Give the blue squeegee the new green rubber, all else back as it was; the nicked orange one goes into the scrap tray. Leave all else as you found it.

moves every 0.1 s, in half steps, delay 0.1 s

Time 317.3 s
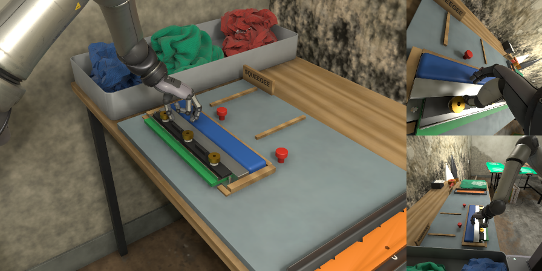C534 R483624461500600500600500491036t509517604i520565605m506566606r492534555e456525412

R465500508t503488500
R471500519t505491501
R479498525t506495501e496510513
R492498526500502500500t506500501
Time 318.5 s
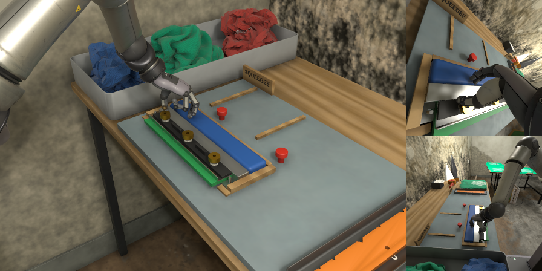C534 R483625466499600500599501489043t519510605i520565605m506566606r492534555e456527415

R496498466499500499500t490510499
R482498472t491504499
R473500482500502500500t493498500
R470500496t497496500
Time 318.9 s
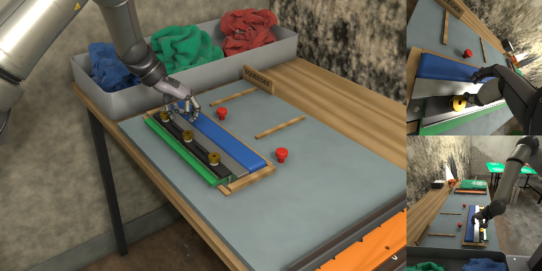C534 R483625461500600500599500489031t510522603i520565605m506566606r492534555e456525413

R469500506t499494500e493500507
R473500516t501491501e495506511
R478500523t503489501e496510513
R491500527t506489502
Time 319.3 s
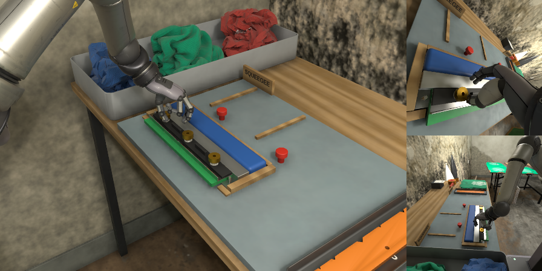C534 R479625461500600500599500488033t506519603i520565605m506566606r492534555e454524413

R502498530500502500500t508491501
R515498525t511495501
R524498518t511501501
R531500505t509505501
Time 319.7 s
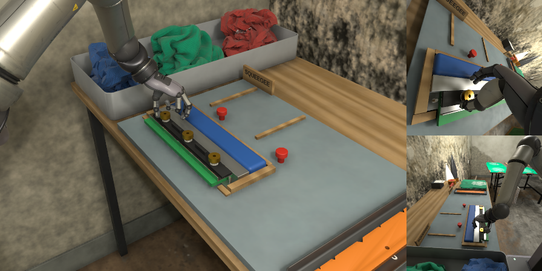C534 R478625465500600500599500488049t510504604i520565605m506566606r492534555e454526415

R531500494501502499500t506508500
R525500482t502510500
R518498476t498511500
R508498472499502499500t496511500
